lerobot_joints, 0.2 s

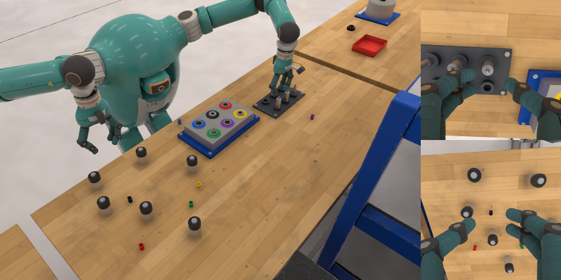R joints 140 106 -91 116 116 -104 -51, 379 -367 1070, -1 0 -100, -3 100 0, 40, tips 0 -29 146, 12 28 146, -12 28 146. L joints 116 84 -84 101 -75 89 -46, 501 310 966, -1 1 -100, 3 -100 -1, 36, tips 0 27 145, 12 -27 146, -12 -26 146. Torso joints 408. Base. Camera 1052 -603 1700, -52 50 -70, 71 71 -2
{"right_j1.pos": 139.9, "right_j2.pos": 106.3, "right_j3.pos": -91.3, "right_j4.pos": 116.2, "right_j5.pos": 115.8, "right_j6.pos": -103.6, "right_j7.pos": -51.3, "right_grip.pos": 31, "right_thumb_x.pos": 0.0, "right_thumb_y.pos": -29.2, "right_thumb_z.pos": 145.6, "right_index_x.pos": 11.5, "right_index_y.pos": 27.5, "right_index_z.pos": 146.4, "right_middle_x.pos": -11.5, "right_middle_y.pos": 27.5, "right_middle_z.pos": 146.4, "left_j1.pos": 116.2, "left_j2.pos": 84.4, "left_j3.pos": -83.8, "left_j4.pos": 101.4, "left_j5.pos": -74.7, "left_j6.pos": 89.2, "left_j7.pos": -46.2, "left_grip.pos": 28, "left_thumb_x.pos": 0.0, "left_thumb_y.pos": 26.7, "left_thumb_z.pos": 145.2, "left_index_x.pos": 11.5, "left_index_y.pos": -26.5, "left_index_z.pos": 146.3, "left_middle_x.pos": -11.5, "left_middle_y.pos": -26.0, "left_middle_z.pos": 146.4, "t1.pos": 407.9, "forward.pos": 0.0, "left.pos": 0.0, "turn_left.pos": 0.0}

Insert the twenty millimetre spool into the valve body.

{"right_j1.pos": 139.9, "right_j2.pos": 106.3, "right_j3.pos": -91.3, "right_j4.pos": 116.2, "right_j5.pos": 115.8, "right_j6.pos": -103.6, "right_j7.pos": -51.3, "right_grip.pos": 31, "right_thumb_x.pos": 0.0, "right_thumb_y.pos": -29.2, "right_thumb_z.pos": 145.6, "right_index_x.pos": 11.5, "right_index_y.pos": 27.7, "right_index_z.pos": 146.3, "right_middle_x.pos": -11.5, "right_middle_y.pos": 27.7, "right_middle_z.pos": 146.3, "left_j1.pos": 116.0, "left_j2.pos": 84.7, "left_j3.pos": -83.8, "left_j4.pos": 101.1, "left_j5.pos": -75.0, "left_j6.pos": 89.3, "left_j7.pos": -46.8, "left_grip.pos": 29, "left_thumb_x.pos": 0.0, "left_thumb_y.pos": 26.9, "left_thumb_z.pos": 145.2, "left_index_x.pos": 11.5, "left_index_y.pos": -26.4, "left_index_z.pos": 146.3, "left_middle_x.pos": -11.5, "left_middle_y.pos": -26.1, "left_middle_z.pos": 146.3, "t1.pos": 407.9, "forward.pos": -0.1, "left.pos": 0.2, "turn_left.pos": 0.0}
